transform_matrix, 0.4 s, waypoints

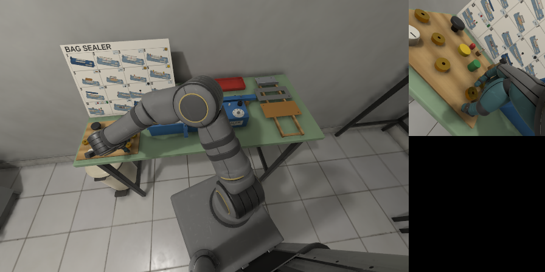R 436 276 799, 0 0 -100, 97 -22 0, 28, tips 13 11 104, 13 67 105, 5 36 63. Base. Head -25 57. Camera 3 130 1374, 49 -23 -84, -42 -91 0
matrix: 0.224 0.975 -0.003 0.436 0.975 -0.224 -0.002 0.276 -0.003 -0.002 -1.000 0.799; gripper: 0.028; thumb: 0.013 0.011 0.104; index: 0.013 0.067 0.105; middle: 0.005 0.036 0.063
base: 0.000 0.000 0.000
head: -0.436 0.996

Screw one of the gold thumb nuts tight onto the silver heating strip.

matrix: 0.230 0.973 -0.003 0.436 0.973 -0.230 -0.004 0.276 -0.005 -0.002 -1.000 0.800; gripper: 0.020; thumb: 0.013 0.017 0.105; index: 0.013 0.062 0.105; middle: 0.005 0.037 0.061
base: 0.000 0.000 0.001
